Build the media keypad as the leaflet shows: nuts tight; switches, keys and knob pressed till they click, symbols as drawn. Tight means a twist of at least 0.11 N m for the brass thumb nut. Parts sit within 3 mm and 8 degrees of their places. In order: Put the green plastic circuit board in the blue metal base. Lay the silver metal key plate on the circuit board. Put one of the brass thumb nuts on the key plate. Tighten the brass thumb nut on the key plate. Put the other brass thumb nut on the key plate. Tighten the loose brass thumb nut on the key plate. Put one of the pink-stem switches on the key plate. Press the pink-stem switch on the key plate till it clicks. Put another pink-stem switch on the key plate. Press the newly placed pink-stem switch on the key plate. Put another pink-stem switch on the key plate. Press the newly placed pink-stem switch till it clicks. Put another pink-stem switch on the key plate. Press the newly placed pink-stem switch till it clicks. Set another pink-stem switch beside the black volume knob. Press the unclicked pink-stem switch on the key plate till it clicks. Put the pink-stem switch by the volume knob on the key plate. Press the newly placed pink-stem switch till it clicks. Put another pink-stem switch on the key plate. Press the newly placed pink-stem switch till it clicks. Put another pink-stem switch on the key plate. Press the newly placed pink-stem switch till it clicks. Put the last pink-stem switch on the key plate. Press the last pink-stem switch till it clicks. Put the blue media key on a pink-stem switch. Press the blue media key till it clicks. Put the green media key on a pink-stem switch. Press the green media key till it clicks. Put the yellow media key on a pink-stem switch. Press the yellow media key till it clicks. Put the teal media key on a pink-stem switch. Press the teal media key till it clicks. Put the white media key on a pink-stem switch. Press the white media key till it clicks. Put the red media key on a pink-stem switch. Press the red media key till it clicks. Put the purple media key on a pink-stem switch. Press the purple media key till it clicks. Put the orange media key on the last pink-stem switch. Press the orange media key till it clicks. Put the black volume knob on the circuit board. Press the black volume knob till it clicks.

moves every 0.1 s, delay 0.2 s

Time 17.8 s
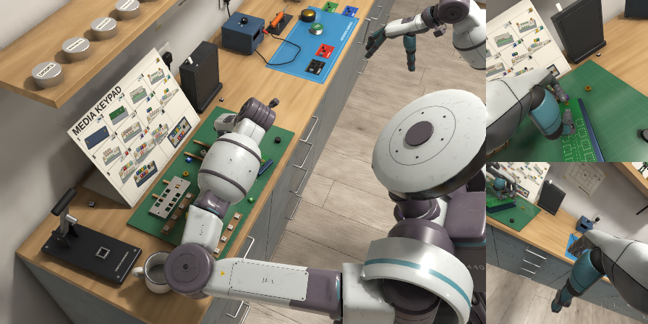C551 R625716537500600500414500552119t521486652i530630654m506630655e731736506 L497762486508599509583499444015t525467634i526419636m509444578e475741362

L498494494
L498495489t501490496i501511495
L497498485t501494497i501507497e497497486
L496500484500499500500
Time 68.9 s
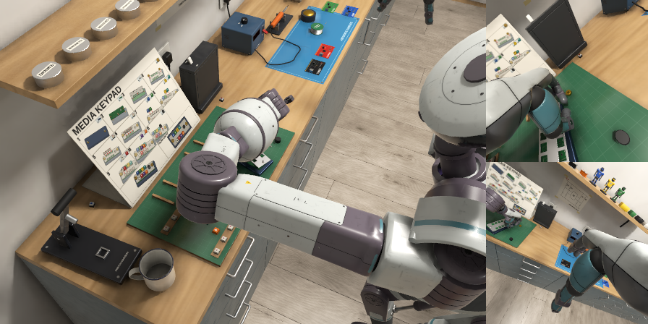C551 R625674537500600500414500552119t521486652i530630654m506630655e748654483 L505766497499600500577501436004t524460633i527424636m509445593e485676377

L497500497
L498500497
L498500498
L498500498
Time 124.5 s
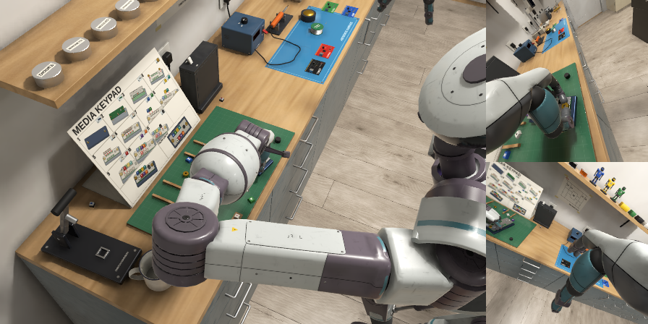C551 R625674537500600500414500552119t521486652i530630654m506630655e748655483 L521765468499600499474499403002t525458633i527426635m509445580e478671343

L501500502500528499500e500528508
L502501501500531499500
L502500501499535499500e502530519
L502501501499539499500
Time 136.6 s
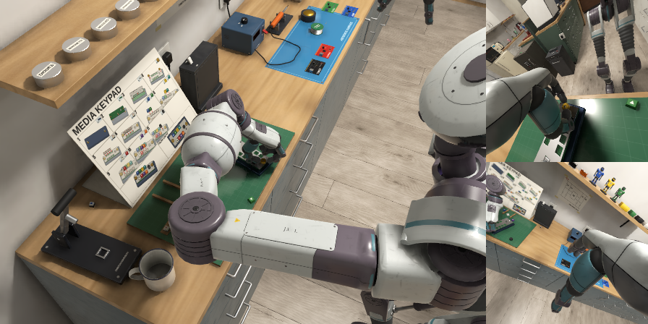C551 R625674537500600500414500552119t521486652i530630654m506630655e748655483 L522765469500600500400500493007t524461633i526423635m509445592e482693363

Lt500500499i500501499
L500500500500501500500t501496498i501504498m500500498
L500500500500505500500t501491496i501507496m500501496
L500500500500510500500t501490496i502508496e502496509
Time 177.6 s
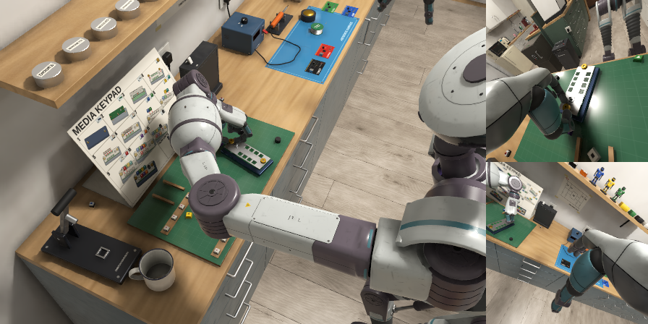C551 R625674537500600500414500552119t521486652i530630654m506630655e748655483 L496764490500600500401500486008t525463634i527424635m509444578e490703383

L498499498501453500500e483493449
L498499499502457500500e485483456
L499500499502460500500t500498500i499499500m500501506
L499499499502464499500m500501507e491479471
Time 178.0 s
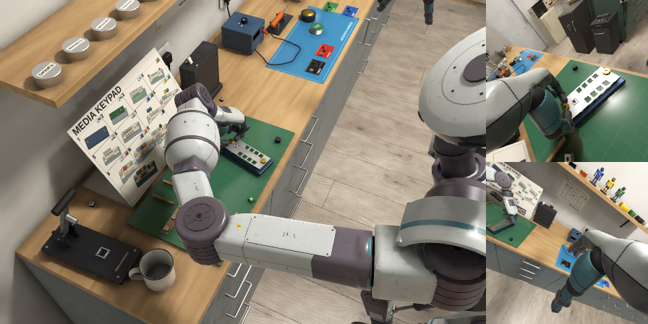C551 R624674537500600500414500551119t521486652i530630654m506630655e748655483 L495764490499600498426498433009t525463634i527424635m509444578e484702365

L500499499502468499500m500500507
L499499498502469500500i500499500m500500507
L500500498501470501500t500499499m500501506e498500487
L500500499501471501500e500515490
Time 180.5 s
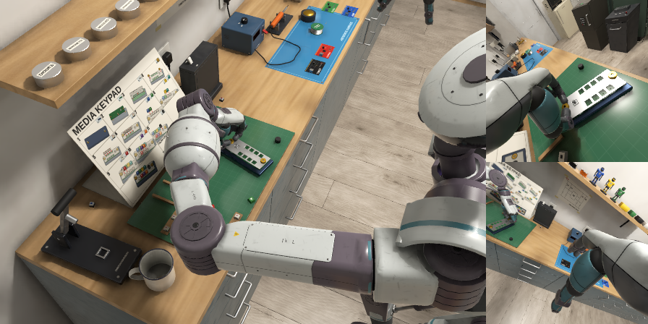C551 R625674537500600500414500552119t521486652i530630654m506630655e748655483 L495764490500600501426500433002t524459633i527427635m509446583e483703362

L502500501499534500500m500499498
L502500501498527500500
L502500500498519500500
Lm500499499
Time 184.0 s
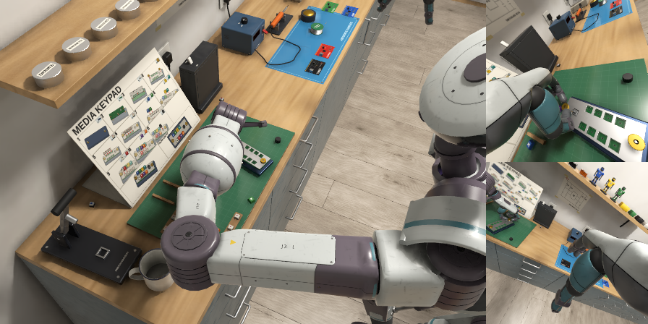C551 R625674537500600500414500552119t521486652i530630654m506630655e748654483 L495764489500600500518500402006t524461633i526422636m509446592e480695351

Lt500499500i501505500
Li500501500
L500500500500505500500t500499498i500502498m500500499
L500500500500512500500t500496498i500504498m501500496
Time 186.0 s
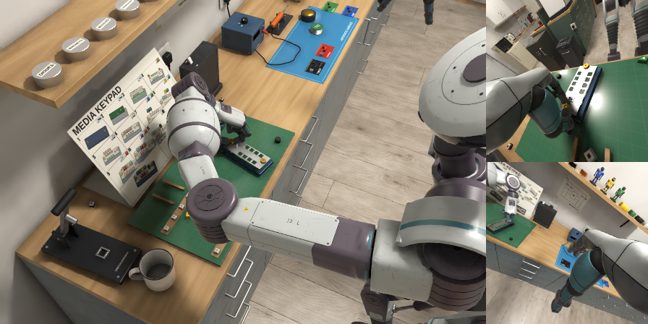C551 R625674537500600500414500552119t521486652i530630654m506630655e748655483 L496764490500600501401500486003t524459633i527427635m509444579e490704382

hold
Lt500495498i500504498
Lt500498499i500502499
Lt500501500i500499500
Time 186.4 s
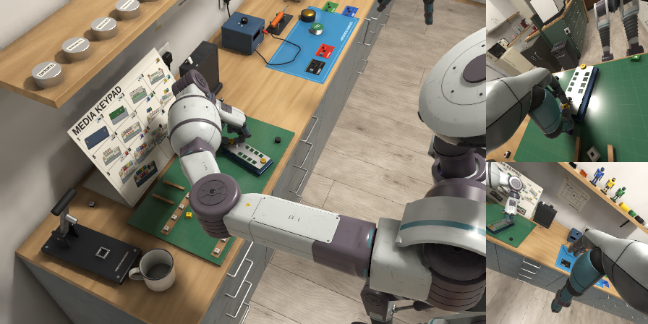C551 R624674537500600500414500552119t521486652i530630654m506630655e748655483 L496764490501600500400501491003t524459633i527427635m509444579e491704384

hold
Li500499500
Lt500501500i500499500
Lt500501500i500498500
Lt500501500i500498500
Lt500501500
Lt500501499
L499500500500499500500
L499500500500491500500e495498489
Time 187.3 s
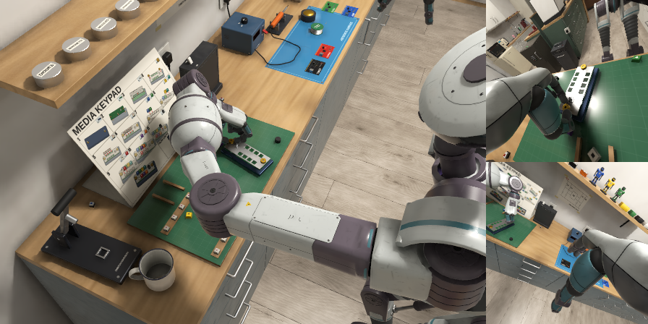C551 R625674537500600500414500552119t521486652i530630654m506630655e748655483 L496764490500600500400500491008t524463634i527424635m509444579e491704385

L499500500500479500500t500499500i500499500m500500501
L498500499500466501500m500501506
L498500498501456501500t500498501e482501449
L498499498502454500500m500501505e482492449
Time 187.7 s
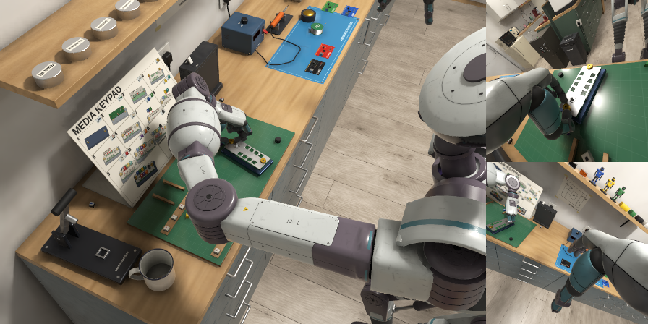C551 R625674537500600500414500552119t521486652i530630654m506630655e748655483 L496764490500600499405499470009t524463633i527424636m509444579e489703380

L499499499502457499500e485483456
L499499499502460499500t500499500m500500502
L500499499502464500500m500500504
L500499499502467500500e494477480
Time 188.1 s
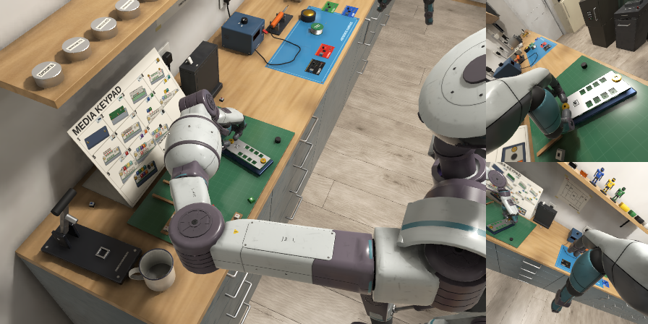C551 R625674536500600500414500552119t521486652i530630654m506630655e748655483 L495764490500600498443498418007t524461634i527423636m509446585e482700362

L500499499502469500500
L500500499501470500500e498499488
L500501498500471500500t500499499e500517490
L500501499501474501500
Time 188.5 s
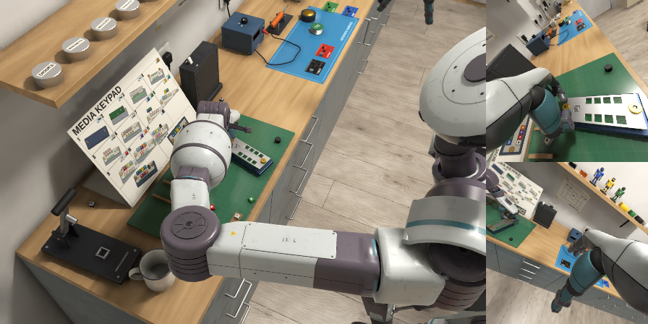C551 R625674537500600500414500552119t521486652i530630654m506630655e748654483 L495764489500600499488499401007t524461634i527423636m509446589e479690353

L499498500501483501500i499499500m500500502
hold
L500500500m500500502
hold
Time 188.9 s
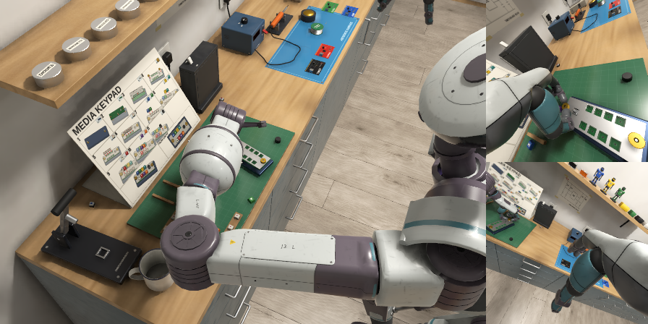C551 R625674537500600500414500552119t521486652i530630654m506630655e748655483 L495764489501600500518500402006t524461633i526423636m509446590e480695351

Lt500499501i500502500m500500502
Lt500496501i501505500
Li501505500
Lt500501500i501505500
L500500501500502500500t500499499i500501499
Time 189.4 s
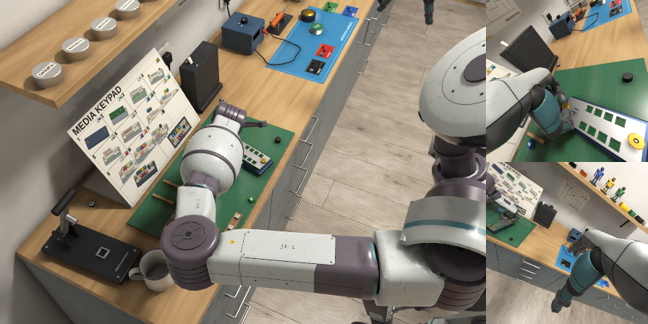C551 R625674537500600500414500552119t521486652i530630654m506630655e748655483 L495764489500600500518500402004t524459634i527425636m509446592e480695351

L500501501500508500500t500497498i500503498m500500498
L500501500500515500500t501494497i501504497m500501496e499494500
L500500500500523500500t501494497e499490503
L500500501500528500500t501494498i501505498m500500496
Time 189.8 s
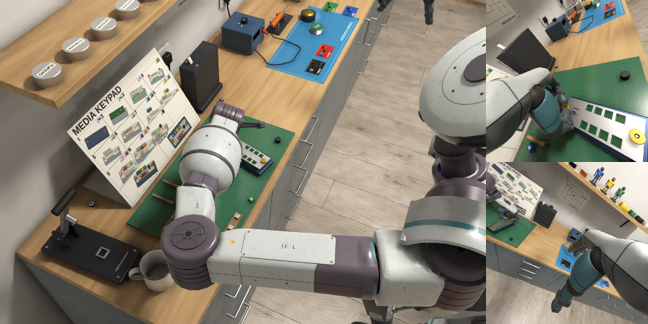C551 R625674537500600500414500552119t521486652i530630654m506630655e748655483 L495764489500600500510500401003t524459633i527426635m509446592e480695351

L500499502500530499500m500500496
L501500502500532499500m500500496
L501500502500533499500m500500496
L501500501500535499500
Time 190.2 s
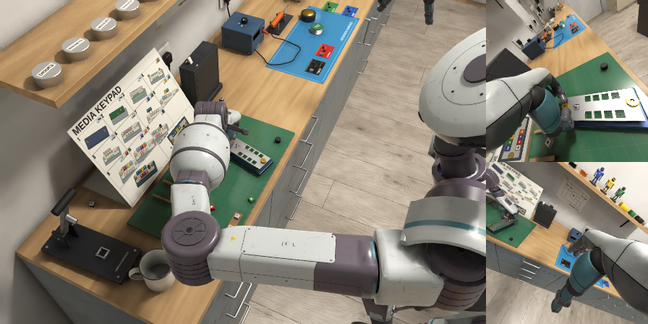C551 R625674537500600500414500552119t521486652i530630654m506630655e748655483 L495764489499600500469500405002t525458633i527426635m509446586e480695353

L502500501499536499500m500500496
L502500502499537500500
L502500502499537500500
L503500501499537500500t500495498m500499498e514499543
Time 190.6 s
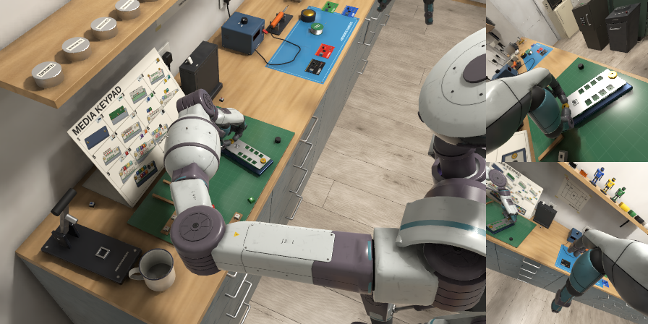C551 R625674537500600500414500552119t521486652i530630654m506630655e748655483 L495764490500600501426500433002t525458633i527426636m509446582e483703362

L503500501499535500500
L502500501498528500500
L502500501498518500500
L502500500498509501500
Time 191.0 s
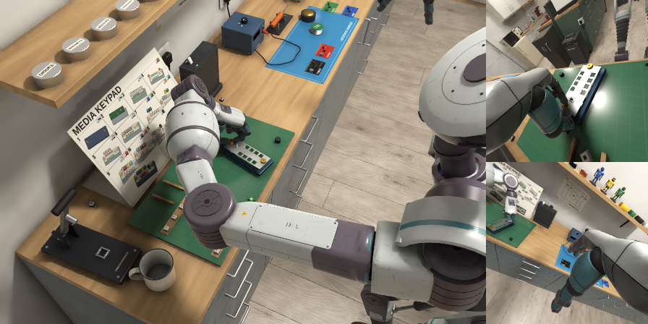C551 R624674537500600500414500552119t521486652i530630654m506630655e748654483 L496764490500600502402501479002t525459633i527427635m509445579e488704378

hold
hold
hold
Lt500497499i500503499m500499500
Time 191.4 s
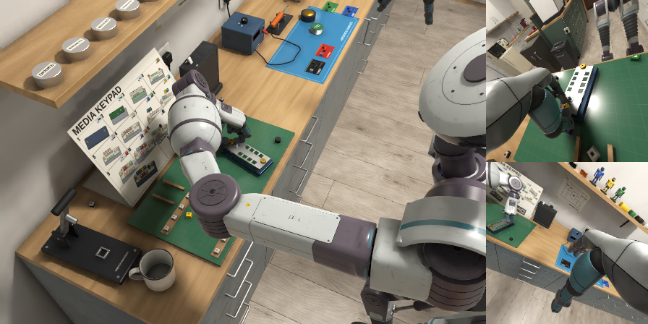C551 R624674537500600500414500552119t521486652i530630654m506630655e748654483 L496764490500600500400500491002t525459633i527427635m509445579e491704384

Lt500499500i500501500m500499500
L501500501500500500500t500501500i500499500m500501500
Lm500501500
Lt500501500i500499500
L501500500i500498500
Lt500502500
Lt500501499
hold
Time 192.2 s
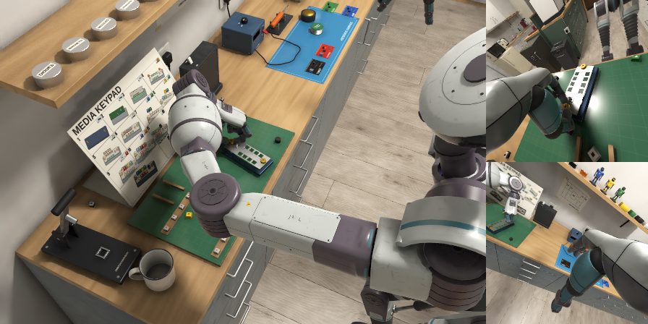C551 R625674537500600500414500552119t521486652i530630654m506630655e748655483 L496764490500600500400500491006t525461634i527425636m509445579e491704384

hold
L500500500500495500500e497497495
L499500500500485500500e492499483
L498500499500473500500
L498501499500460500500e484504455
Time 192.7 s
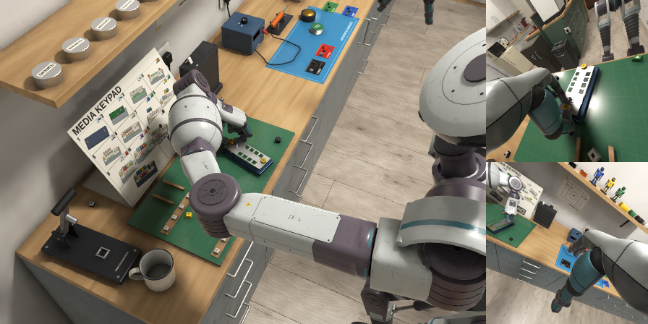C551 R625674537500600500414500552119t521486652i530630654m506630655e748655483 L496764490500600500401500488008t525463633i527424636m509445579e490703384

L498499499501453500500
L498498498502455500500e483486452
L499499498502460500500
L499499499502463500500t500499500i500499499m500500505e490478468
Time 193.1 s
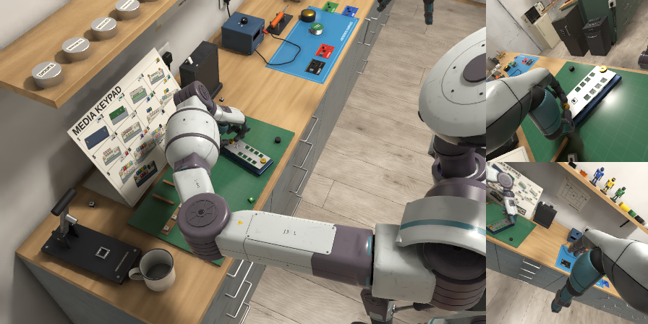C551 R624674537500600500414500551119t521486652i530630654m506630655e748655483 L495764490499600498421498439008t525463633i527424636m509445579e485703368

L500500499502466499500i500499500m500500507
L499499499502468500500m500501509
L500500499501470500500t499499500m500500507e497491487
L500499499501471500500e499508489
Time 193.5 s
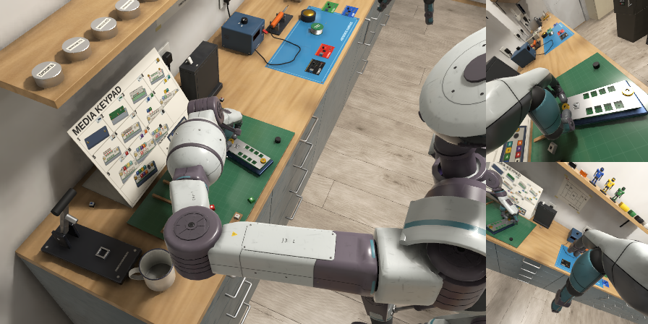C551 R625674537500600500414500552119t521486652i530630654m506630655e748655483 L495764490500600499465499406007t525462633i527423635m509446583e480694355

L500501498501471501500
L500500499501478501500m500500502
L500499500501489501500m500500502
L500500500m500500502
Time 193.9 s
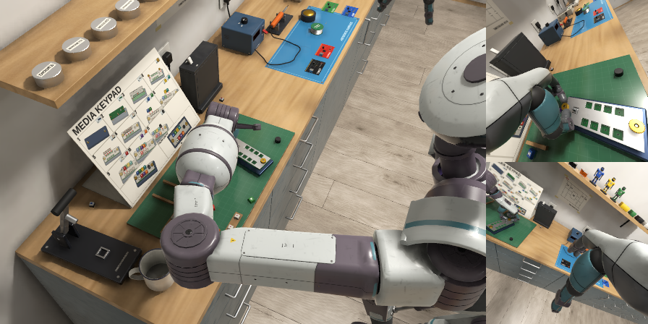C551 R625674537500600500414500551119t521486652i530630654m506630655e748655483 L495765489501600499509499400007t524461633i527423636m509446590e479694351

hold
hold
Lm500500501
Lt500498501i500502500
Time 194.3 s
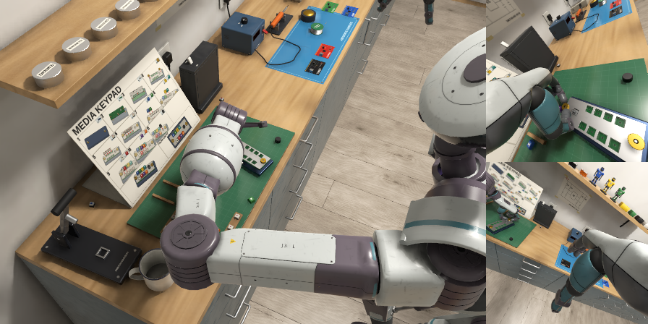C551 R625674537500600500414500552119t521486652i530630654m506630655e748655483 L495764489500600500518500402007t524461633i527423636m509446592e479694351

Lt500495501i500505500
Lt500495500i500505500
Lt500501500i500502500
L500501500499502500500t501499498i501502498m500500499
L500501501499508500500t501497497i501504497m500500497
L500501501500515500500t501494497i501505497m500501496
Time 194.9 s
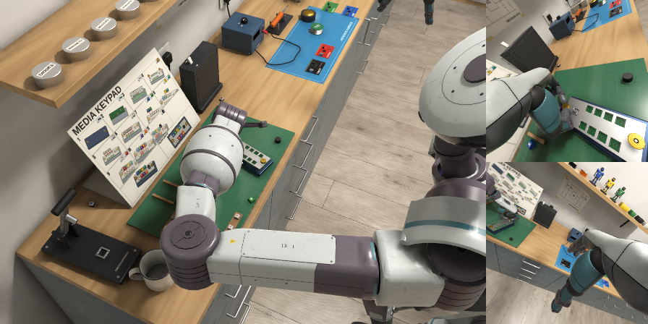C551 R625674537500600500414500552119t521486652i530630654m506630655e748655483 L495764489500600500518500402003t524459634i526426636m509446593e479694350

L501500501500523499500m500500496e500494502
L500499501500528499500m500500496
L500499501500530500500i501505498m500500496
L501500502500531499500m500500496
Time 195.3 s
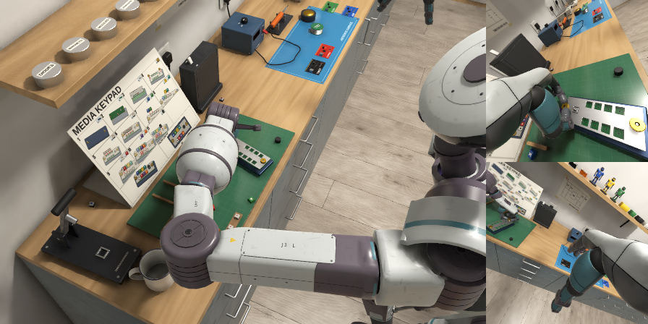C551 R625674537500600500414500551119t521486652i530630654m506630655e748655483 L495765489500600500497500400002t524459632i527426635m509446589e479693351

L501500502500533499500m500500496
L501500501500535499500
L502500501500536499500m500500496
L502500501499537500500
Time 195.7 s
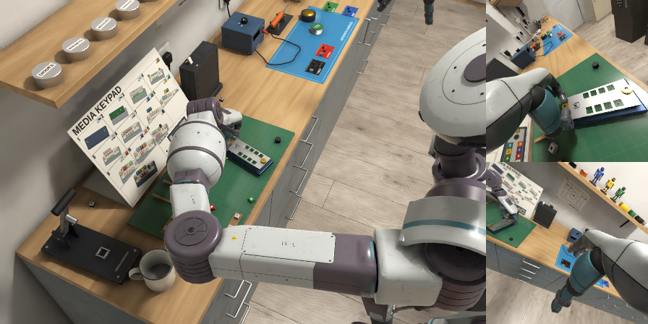C551 R625674537500600500414500552119t521486652i530630654m506630655e748654483 L495764490499600500452500412002t524459633i527427635m509446584e481699356

L502500501499537500500
L502500501499537500500m500499498e513497543
L502500501498534500500
L502500501498527500500
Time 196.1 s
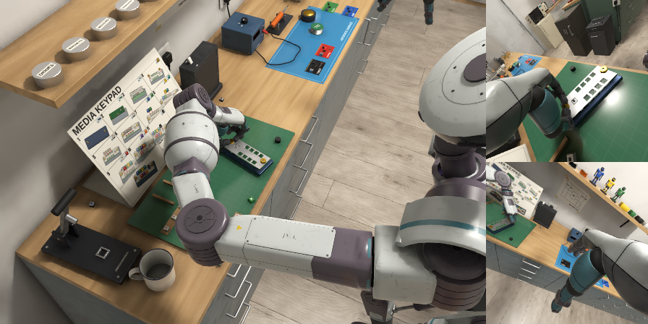C551 R624674537500600500414500552119t521486652i530630654m506630655e748654483 L495764490500600501413501450002t524459632i527427635m509446580e486705370

L502499500498519500500
hold
L501500500499502501500
hold
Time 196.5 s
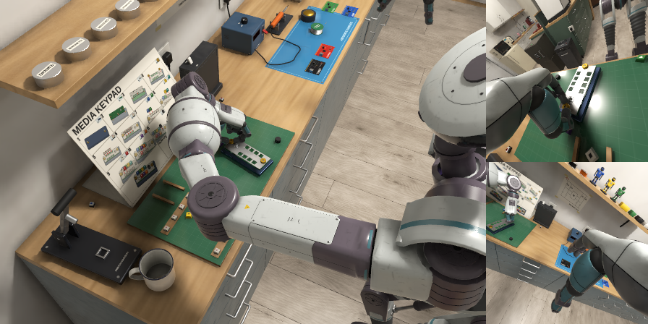C551 R625674537500600500414500552119t521486652i530630654m506630655e748655483 L496764490501600501401501489003t525459633i527427635m509445579e490704383

L501500500499500501500
Lt500497499i500503499
Lt500499500i500501500
Lt500501500i500499500
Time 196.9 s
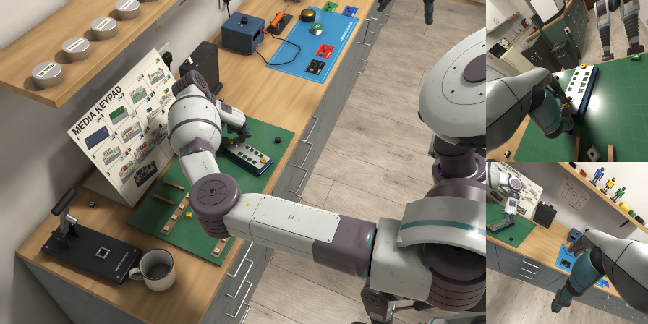C551 R624674537500600500414500552119t521486652i530630654m506630655e748655483 L496764490500600501400500491003t524459633i527427635m509445579e491703384

hold
Lt500501500i500499500
Li500498500
Lt500501500
hold
L500500500500496500500
L500500500500485500500t500500499
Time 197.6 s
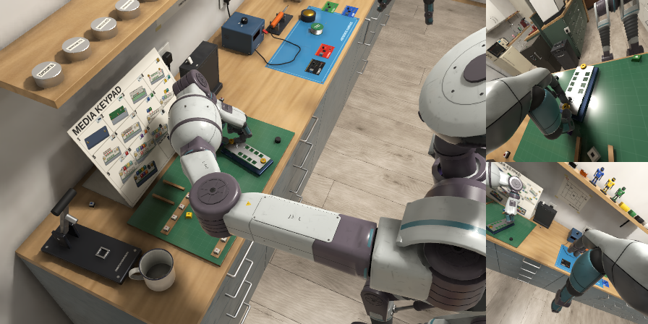C551 R625674537500600500414500552119t521486652i530630654m506630655e748655483 L496764490500600500400500491006t524462633i527425635m509445579e491703384

L499500500500473500500t500500499e488503469
L498500499500461500500
L498500498501453500500e482498448
L498500498502455500500e483486451
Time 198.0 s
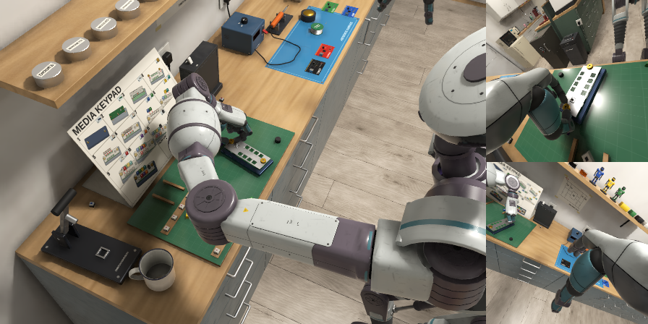C551 R625674537500600500414500551119t521486652i530630654m506630655e748655483 L496764490500600499405500470008t524463632i527424635m509445579e488704378

L499499498502459500500
L499499499502462500500t500499501i499499500m500501505e490480468
L499500499502466500500m500501508
L499500499502469500500m500501509
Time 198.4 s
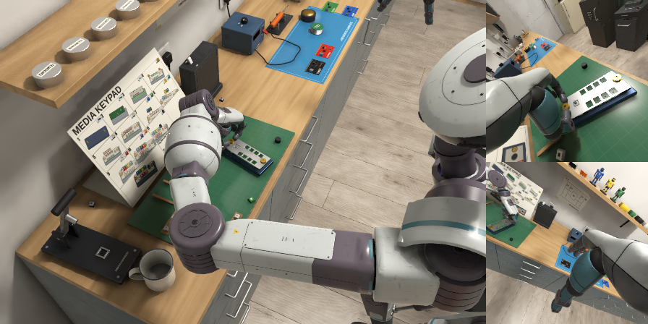C551 R625674536500600500414500552119t521486652i530630654m506630655e748655483 L495764490500600499443499418007t524462632i527424635m509445579e482699360

L500501498501470500500t500499500i500499500m500500506e496488486
L500500498500470500500e499506489
L500500499500471500500t500499500
L500500500501478501500m500500502
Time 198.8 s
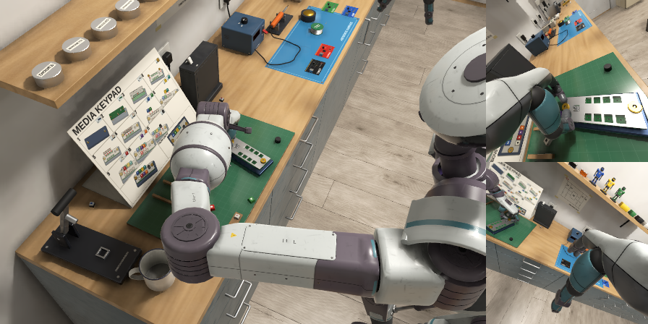C551 R625674537500600500414500552119t521486652i530630654m506630655e748655483 L495764489500600499487499401007t524462633i526423635m509446588e479691352

Lm500500503
L500501499500497501500
hold
hold
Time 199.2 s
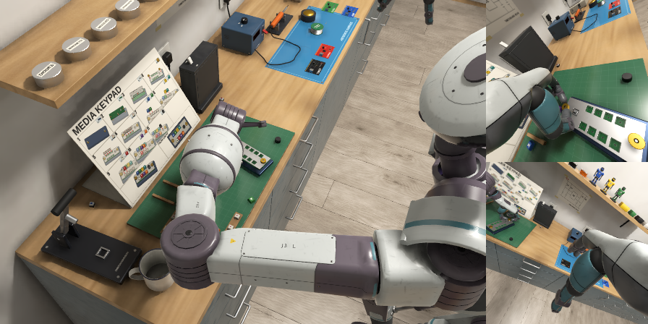C551 R625674537500600500414500552119t521486652i530630654m506630655e748654483 L495764489500600500518500402006t524461633i526422635m509446591e480694351

hold
Lt500497500i501504500m500499501
Lt500496500i501505500
L500500500500501500500t500496500
L500500501500502500500t500501500i500501500
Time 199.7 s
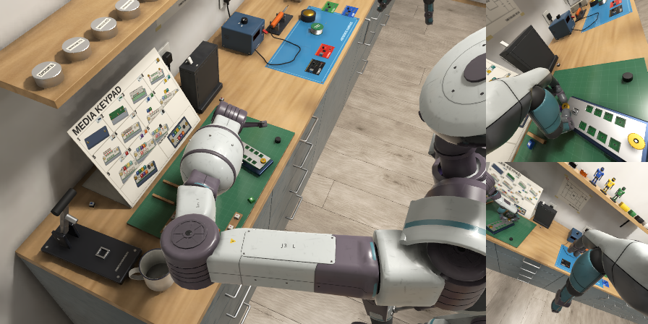C551 R625674537500600500414500552119t521486652i530630654m506630655e748654483 L495764489500600500519500402004t524460633i527424635m509446592e480694351

L500500501500508500500t500499498i500502498m500500499
L500501501500515500500t500496497i500504497m500501496
L500501501500522500500t501494497e499492502
L500500501500528499500i501505498m500500496
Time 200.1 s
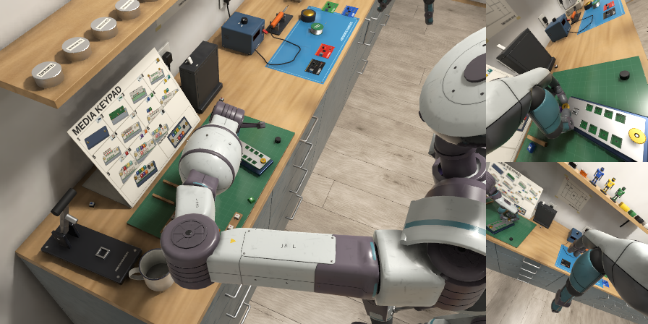C551 R625674537500600500414500552119t521486652i530630654m506630655e748654483 L495764489500600500510500400004t524460633i527426635m509445592e480694351

L500499501500531499500t501495499m500500496
L501499502500532499500m500500496
L501500502500533499500m500500496
L501500501500535499500m500500496
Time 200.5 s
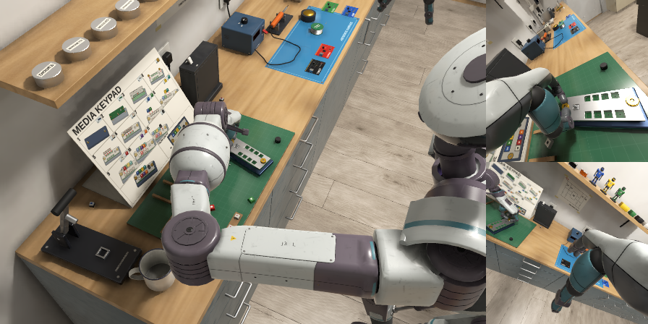C551 R625674537500600500414500552119t521486652i530630654m506630655e748655483 L495764489499600500469500405002t525458632i527426635m509446587e480695353

L502500501500536499500
L502500502499537500500t500495498m500500496
L502500501499537500500
L502500501499537500500e514498543
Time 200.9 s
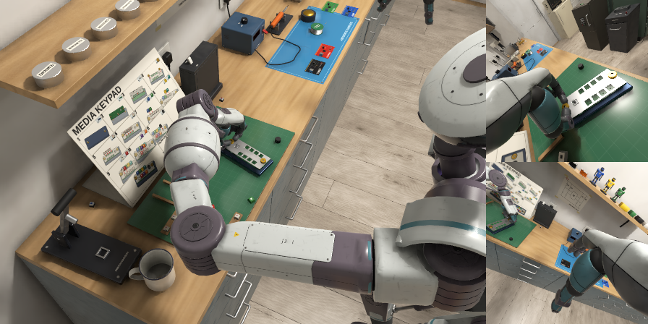C551 R625674537500600500414500552119t521486652i530630654m506630655e748655483 L495764490500600501426501433002t525459633i527426635m509446582e483703362

L502500501498534500500m500499498
L502500501498527500500
L502500501498519500500
hold
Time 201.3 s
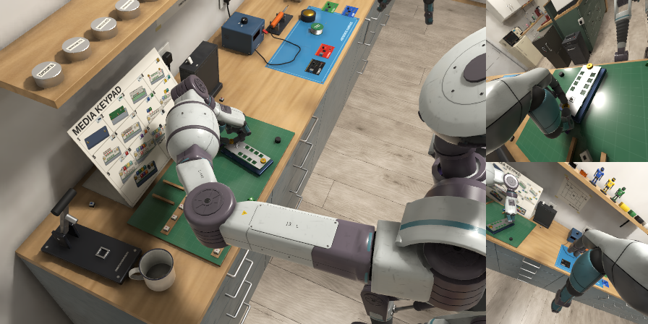C551 R625674537500600500414500552119t521486652i530630654m506630655e748654483 L496764490500600501402501479002t525459633i527427635m509445579e488704378

L502500500499502501500
hold
hold
Lt500497499i500502499
